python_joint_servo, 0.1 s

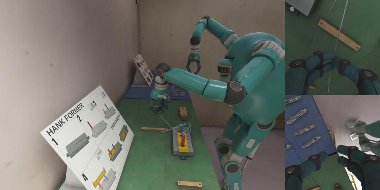R joints 134 81 -123 140 -76 62 92, 300 -222 190, 0 0 -100, -94 34 0, 16, tips 0 -17 145, 12 16 147, -12 16 147. L joints 52 54 -23 84 -109 95 58, 542 314 101, 13 -21 -97, 85 53 0, 0, tips 0 7 144, 12 -4 143, -12 -4 143. Torso joints 476. Base. Camera 488 1163 494, 14 -93 -33, -99 -14 -3
right.servo_j([2.345, 1.408, -2.150, 2.441, -1.324, 1.073, 1.608])
right.gripper.move(0.016)
right.move_thumb(0.000, -0.017, 0.145)
right.move_index(0.012, 0.016, 0.147)
right.move_middle(-0.012, 0.016, 0.147)
left.servo_j([0.905, 0.938, -0.400, 1.465, -1.901, 1.650, 1.011])
left.gripper.move(0.000)
left.move_thumb(0.000, 0.007, 0.144)
left.move_index(0.012, -0.004, 0.143)
left.move_middle(-0.012, -0.004, 0.143)
torso.move(0.476)
base.move(0.000, 0.000, 0.000)

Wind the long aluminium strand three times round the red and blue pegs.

right.servo_j([2.346, 1.407, -2.149, 2.443, -1.324, 1.073, 1.610])
right.gripper.move(0.017)
right.move_middle(-0.012, 0.016, 0.146)
left.servo_j([0.870, 0.962, -0.346, 1.498, -1.870, 1.617, 1.023])
left.move_thumb(0.000, 0.004, 0.143)
left.move_index(0.012, -0.002, 0.143)
left.move_middle(-0.012, -0.003, 0.143)
